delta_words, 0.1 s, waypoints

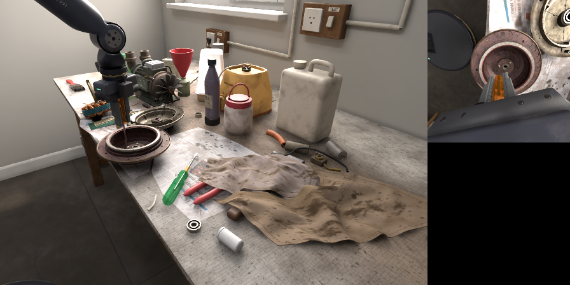R -260 330 715, 0 100 0, 50 0 86, 19. Base. Camera 461, 0 49 87, 100 0 0

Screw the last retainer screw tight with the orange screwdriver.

R right 0 ccw 42 close 19 B499500500
